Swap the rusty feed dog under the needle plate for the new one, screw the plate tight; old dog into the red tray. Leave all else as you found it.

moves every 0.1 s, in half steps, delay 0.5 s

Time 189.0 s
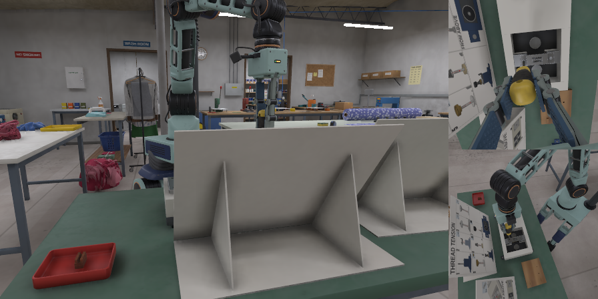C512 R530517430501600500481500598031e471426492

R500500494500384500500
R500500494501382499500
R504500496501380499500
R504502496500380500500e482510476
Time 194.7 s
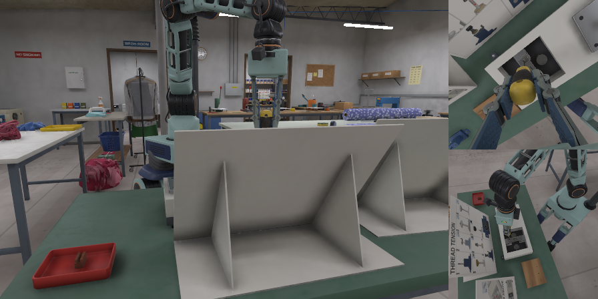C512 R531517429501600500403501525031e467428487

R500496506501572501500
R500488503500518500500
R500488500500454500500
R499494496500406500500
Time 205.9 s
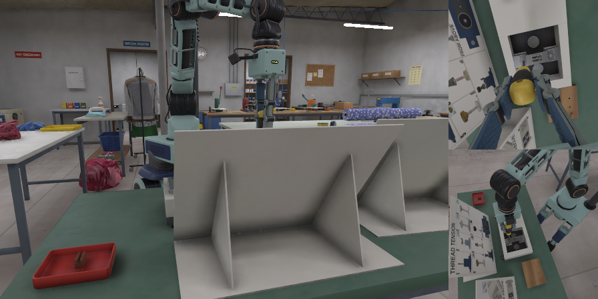C512 R530517430501600500481500598031e471426492

R502500496500380500500e482508481
R503500497500380500500
R504500496500382500500
R506502497501382499500
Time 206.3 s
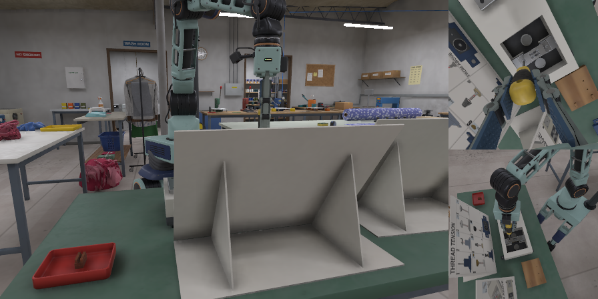C512 R530516430500600500487500599031e472426492

R504500499500382500500e481512474
R503500500500382500500
R504500502501382501500
R506500503501380501500e479516473
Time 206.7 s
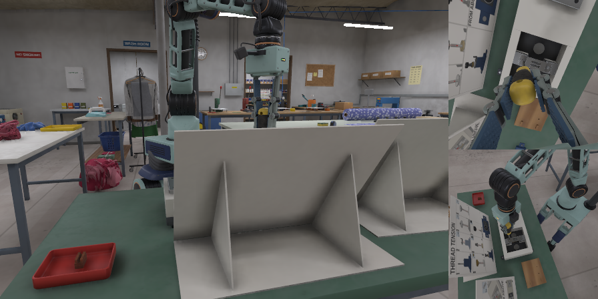C512 R531516429500600500415500552031e469428489

R506500503500380500500
R503502503501380499500
R501502504500380500500e475520471
R501500504500382500500
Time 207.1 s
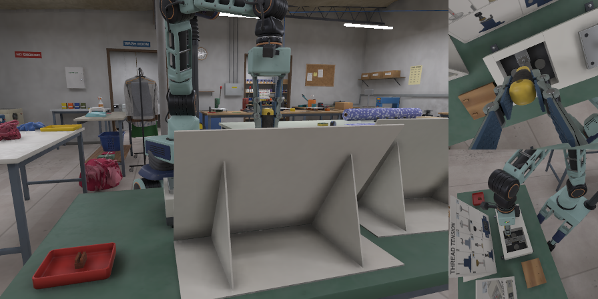C512 R532516429500600500406500467031e465430484

R500500506500380500500
R500500506501380501500e475528465
R498502504501382501500
R497502503500382500500
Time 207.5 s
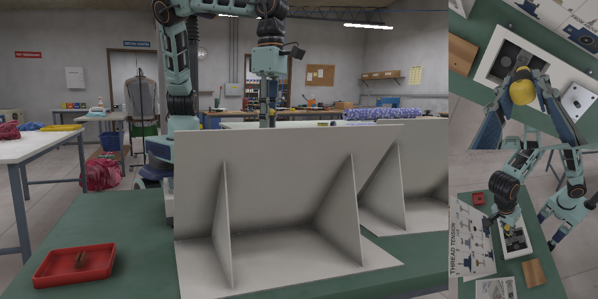C512 R533516430500600500467500406031e460434478

R496500504500382500500e474536467
R494500503500380500500
R497502500503388500500
R499500501501430501500
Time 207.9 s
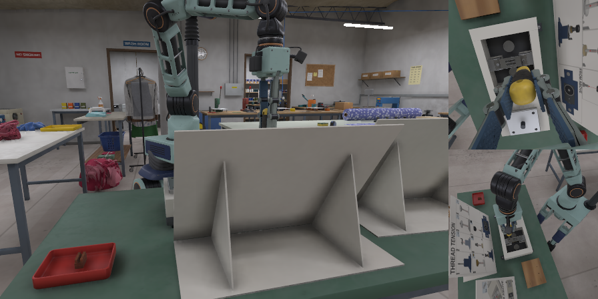C512 R533516431500600500553500415031e454440471

R500500500500476500500
hold
hold
R500506500
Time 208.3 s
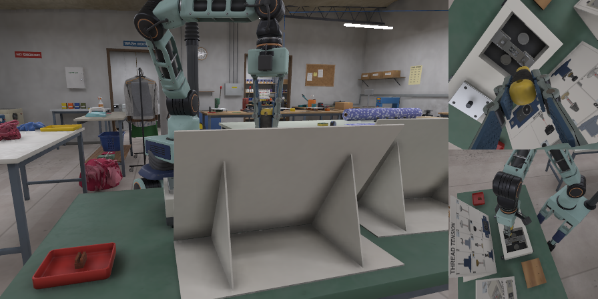C512 R531516431500600500599500488031e450447464

R501512501500508500500
R503510500500550500500e505490509
R506508500499594501500e514474523
R504508499499614501500e519464532
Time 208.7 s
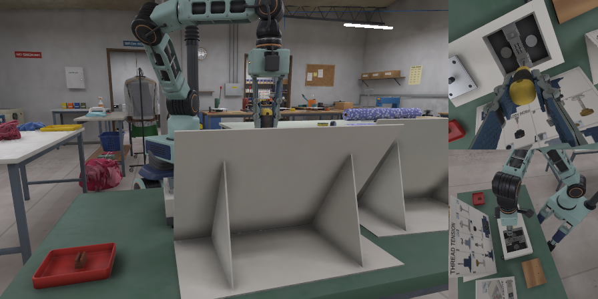C512 R531516431500600500600500509031e449448463

R503508497500618500500e522464534
R503508494500622500500e523466533
R504508496499620501500e526470530
R502508496499620501500
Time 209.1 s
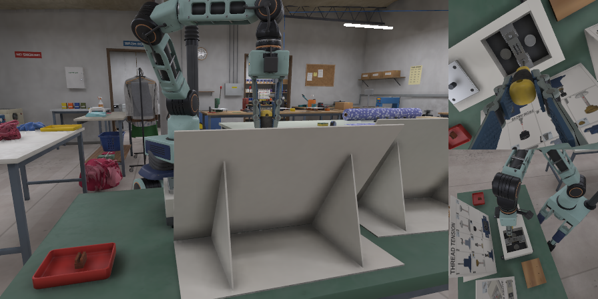C512 R532517431500600500599500483031e451446465

R500508494500620500500
R499508493500622500500
R499508496500620503500e526482525
R497508497500620503500e522484523
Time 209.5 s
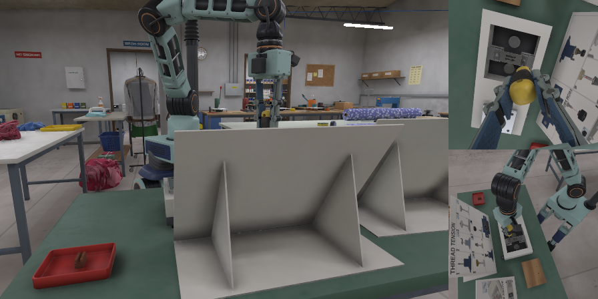C512 R532517431501600500559500419031e454440471

R494508497500620500500e522484526
R494508497500620500500e522486526
R496508498501620501500e524488522
R496508501500622503500e521488522
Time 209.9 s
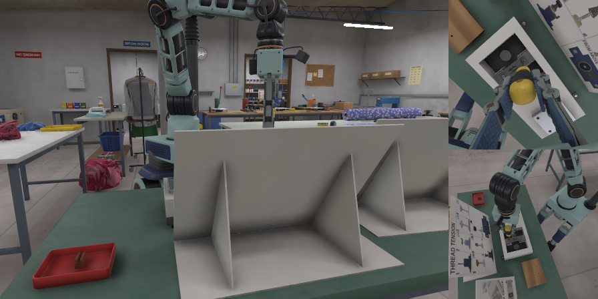C512 R533517429501600500463500407031e461433479

R494508503499622501500
R494508503500618500500
R496508501501620501500
R498508504501622501500
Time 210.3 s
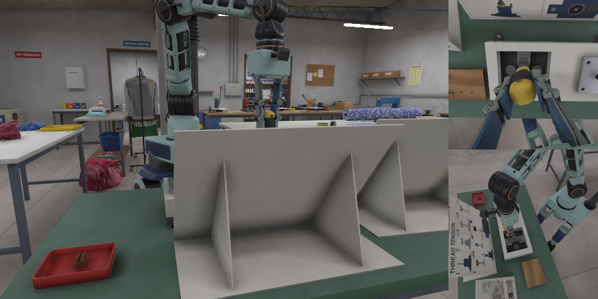C512 R532517429501600500405501470031e466430484

R497508506500620500500e512492516
R498508507500622500500e510494516
R500506506500612500500e512496513
R501496504501570501500
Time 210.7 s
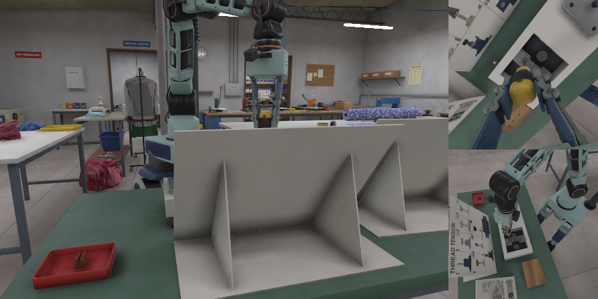C512 R531517429501600499411501546031e469428488

R501488501500518500500
R500488497500456500500
R502494496500406500500
R500500494500384500500
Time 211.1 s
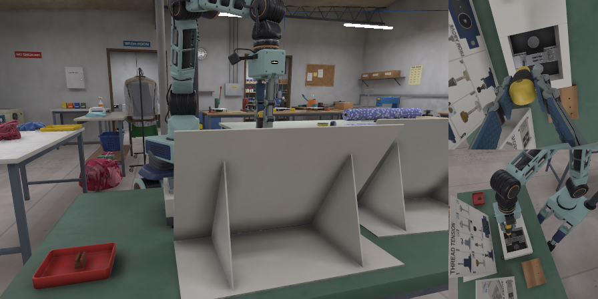C512 R530518430501600500492500600031e472426493

R500500494500382500500e484506480
R503500497500382500500
R504500496501380501500
R504500499501380501500
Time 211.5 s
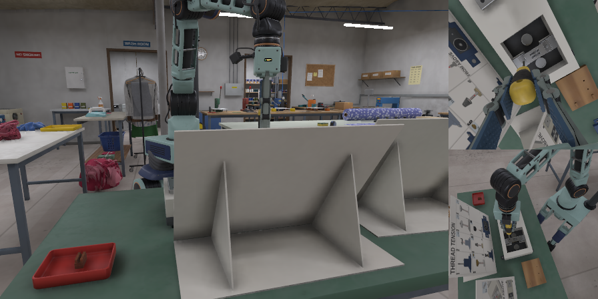C512 R530516430500600500497500600031e472426493

R504500499500380500500e481512477
R506502500500382500500
R506502500500382500500
R506500503503380500500e478514474
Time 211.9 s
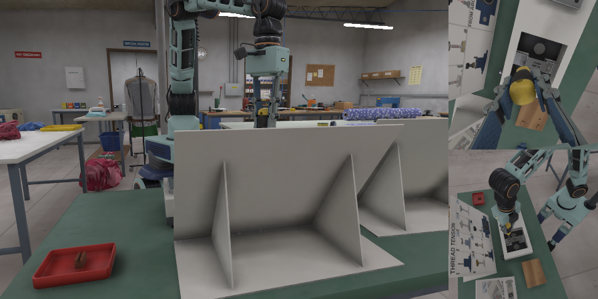C512 R531516429500600500415500553031e469427488

R503500503501380501500
R503500503500382500500e477518473
R503500506500380500500
R501500504500382500500
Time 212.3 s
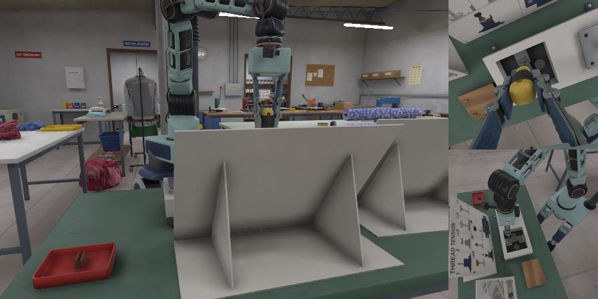C512 R532516429500600500403500478031e466429485

R500502506501382501500e475526468
R500502506501382501500
R498500504501382499500
R497500506501382499500e473532465
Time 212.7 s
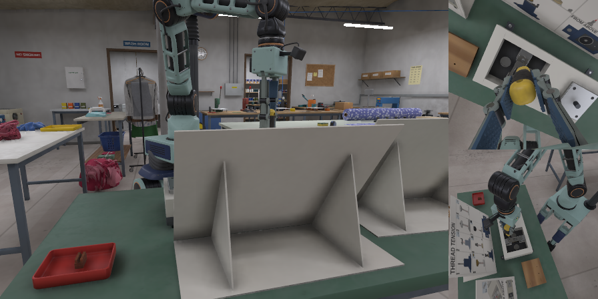C512 R533516429500600500457500410031e461433479

R494502503500382500500
R496502501500382500500
R496500501501388501500e482538467
R497500500500430500500
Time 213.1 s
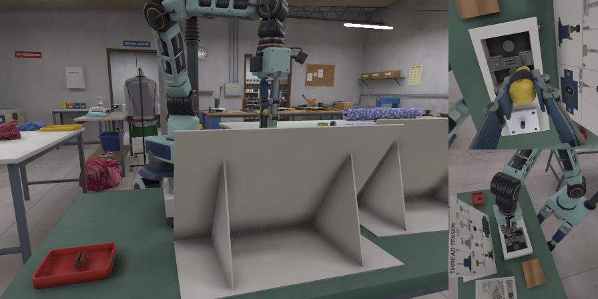C512 R533516430500600500553500415031e455439472

R499500499500474500500
hold
hold
R501508501
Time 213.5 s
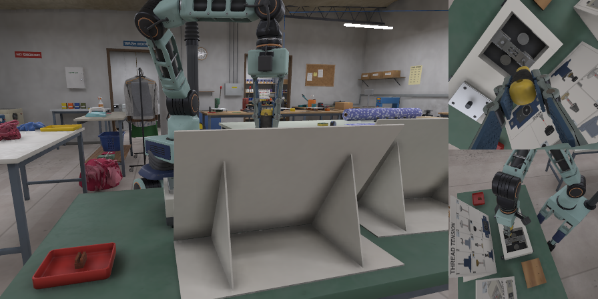C512 R532516431500600500599500487031e450447464

R503514503500508500500
R504510502500544500500
R506510500500584500500
R504508499500606500500e516472526
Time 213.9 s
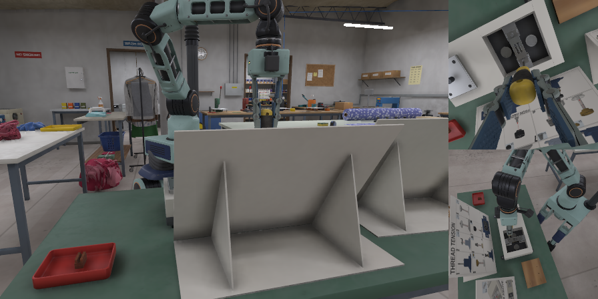C512 R531516431500600500600500509031e449448463

R504508499500610500500e516472526
R504508496500608500500e521472527
R503508494500608500500e523474527
R502506496500610500500e523476527
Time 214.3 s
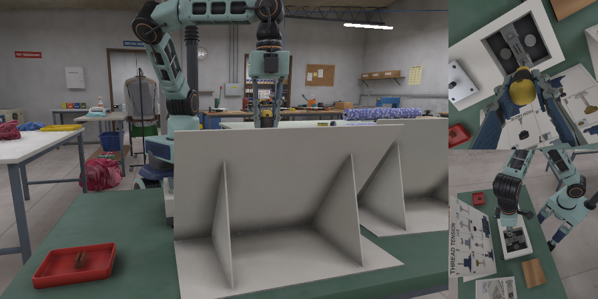C512 R532517431500600500599500487031e451445466

R502506496500608500500
R499506496500610500500
R499506496500608500500
R499506496500610500500e521484522
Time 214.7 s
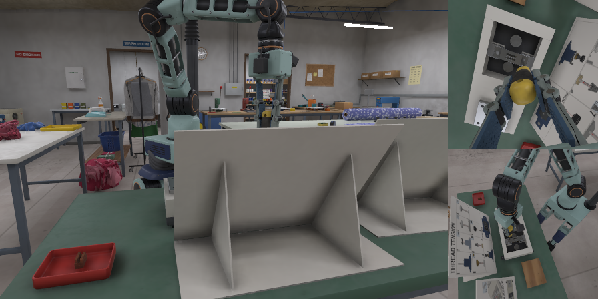C512 R533517431500600500567500426031e454440470

R499506496501608501500
R497506497500608500500
R496506498500610500500
R494506500500610500500e518488519
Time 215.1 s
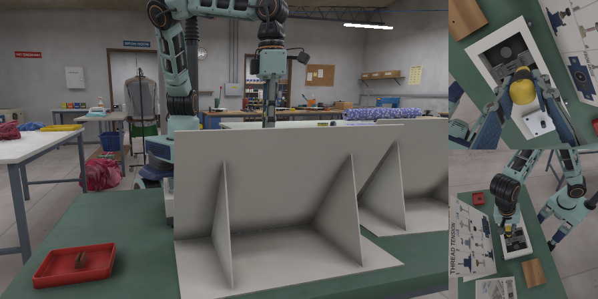C512 R533518430500600500493500400031e459435477

R497506500500602500500
R497506500500566500500
hold
hold
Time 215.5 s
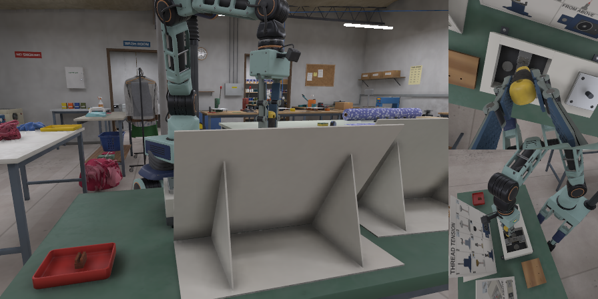C512 R532518429500600500423500436031e464431482

hold
R499506501500550500500
R496506501500598500500
R496506504500616500500e512494516
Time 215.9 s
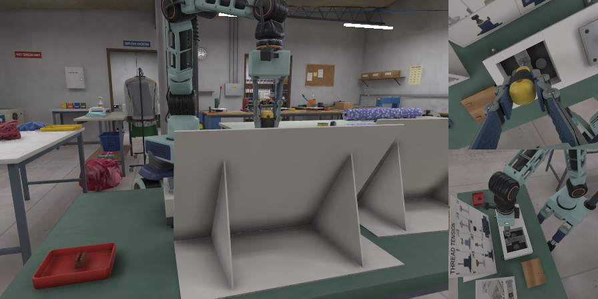C512 R532518429500600499400500497031e467429486

R496506504500616500500
R496506504500616500500
R498506504500612500500
R500506503500572500500
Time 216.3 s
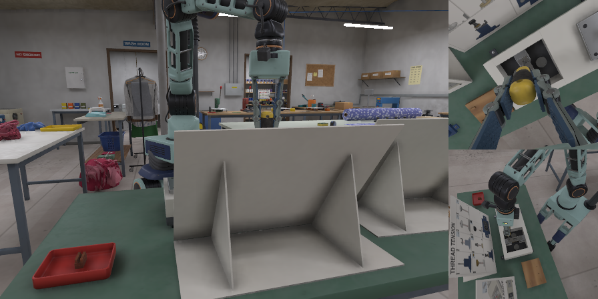C512 R531518429500600500401500512031e468428487

R499506501501532499500
hold
hold
R500504500501496501500
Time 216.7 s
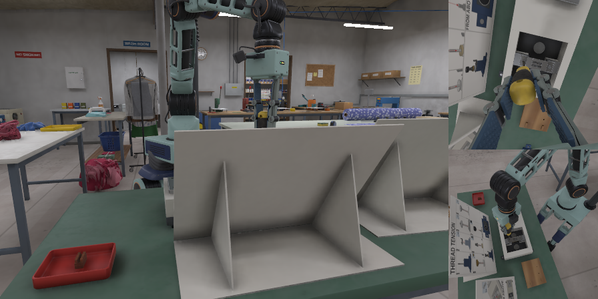C512 R531518429500600499441501581031e471427491

R500502500501486501500
R500490500501488501500
R500478500
R500472500500498500500
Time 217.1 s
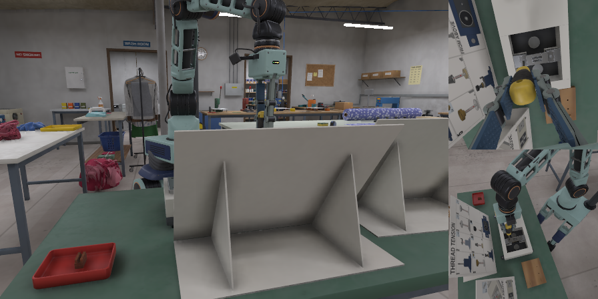C512 R530518430500600499467501594031e472426492

R494472497
R472470485499504496500
R444468470499510490500
R408476455498516483500e453484526
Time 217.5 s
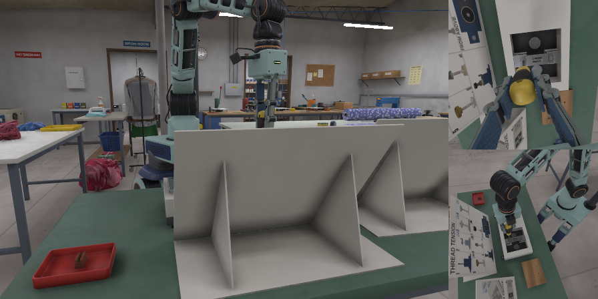C512 R530517429500600500461500592031e472426492

R380488440496520479500e446486527
R367500436496524473500e447490520
R363506434497526470500e449496510
R357516437497530467500e445504497
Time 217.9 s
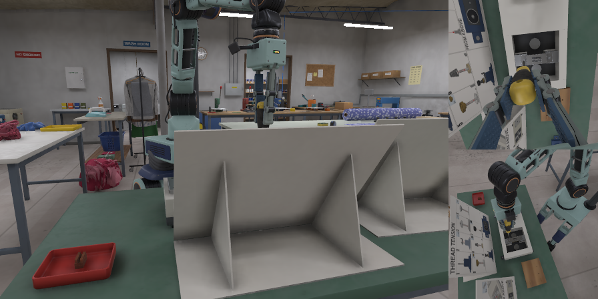C512 R528511428501600499461501592031e471425494

R353532441499534465500
R351550448502536462500
R354568457504534460500
R362584468505530465500
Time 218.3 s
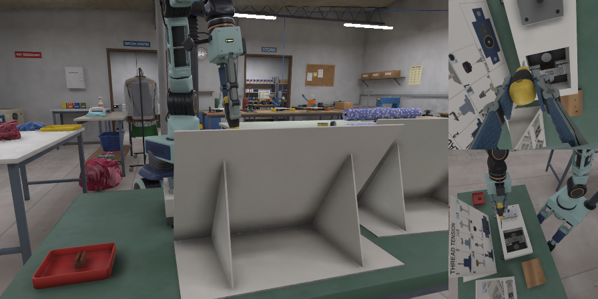C512 R505508417517598496475508597031e460422499

R369594476507526466500e389566451
R393592483506520472500
R413588489505516479500
R449570496503510489500
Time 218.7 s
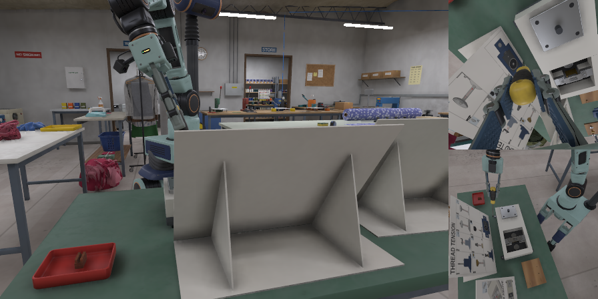C512 R473514404541590489502511599031e446425496

R479552498
R496534498500500500500
R500522500500500503500
R494520503504500516500
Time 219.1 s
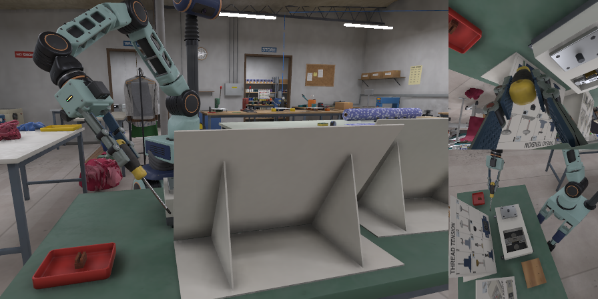C512 R446533398561578483523503597031e424439485

R487522507509500530500
R479536507514500550500
R473548506518500563500
R473556506519500570500
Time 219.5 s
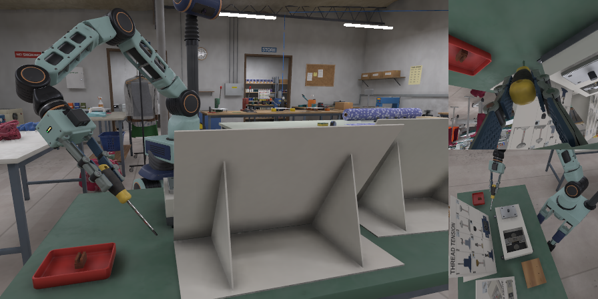C512 R438546397564575482527500596031e416447481

R476560506521500571500
R482560504518500566500
R487556501516500557500
R490542501510498537500e557522465
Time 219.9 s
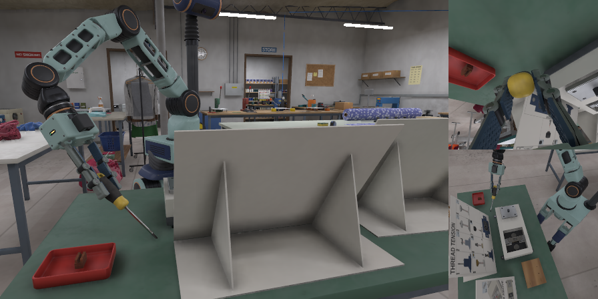C512 R435551398549586486527500596031e423444479

R494524500504498518500
R496504501
R499488501
R504466493501494501500
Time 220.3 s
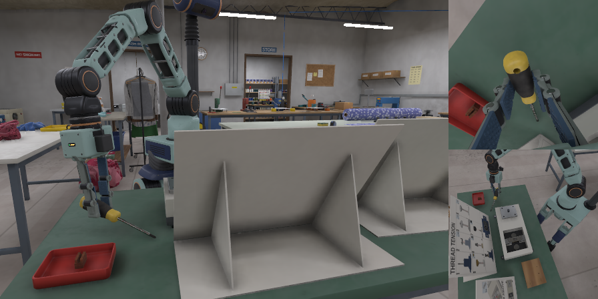C512 R431564399504600499528500596031e444443470

R509450483501484499500
R521436461503464494500
R528428440504442490500
R536428425505422487500
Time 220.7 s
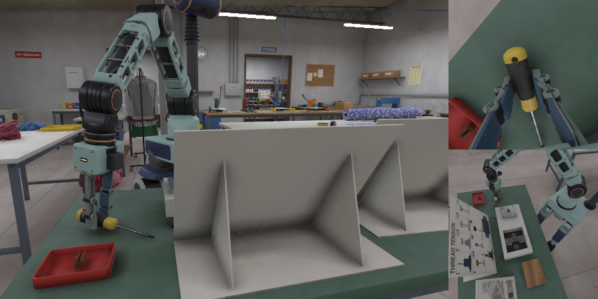C512 R429569400487599503527500596031e452446465

R540436418502408484500
R542454419498400486500
R543472426495396489500e468540472
R548496435492394488500e472544471
